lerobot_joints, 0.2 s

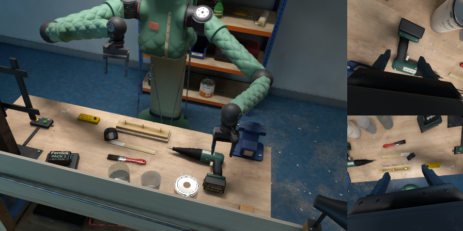R joints 90 32 -68 107 -103 102 64, 782 -44 386, 34 4 -94, 11 -99 -1, 85. L joints 62 53 -49 84 -115 90 31, 918 512 155, 27 0 -96, 16 -99 4, 75. Torso joints 724. Camera 1868 444 1217, -72 -13 -68, -24 97 6
{"right_j1.pos": 89.8, "right_j2.pos": 31.8, "right_j3.pos": -68.0, "right_j4.pos": 106.6, "right_j5.pos": -103.1, "right_j6.pos": 102.4, "right_j7.pos": 64.0, "right_grip.pos": 77, "left_j1.pos": 61.7, "left_j2.pos": 53.2, "left_j3.pos": -49.3, "left_j4.pos": 83.8, "left_j5.pos": -115.3, "left_j6.pos": 89.8, "left_j7.pos": 30.6, "left_grip.pos": 68, "t1.pos": 723.5}

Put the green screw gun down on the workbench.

{"right_j1.pos": 89.8, "right_j2.pos": 31.8, "right_j3.pos": -68.0, "right_j4.pos": 106.4, "right_j5.pos": -103.1, "right_j6.pos": 102.3, "right_j7.pos": 63.9, "right_grip.pos": 77, "left_j1.pos": 61.2, "left_j2.pos": 54.7, "left_j3.pos": -48.5, "left_j4.pos": 87.0, "left_j5.pos": -116.4, "left_j6.pos": 87.8, "left_j7.pos": 32.0, "left_grip.pos": 68, "t1.pos": 723.5}
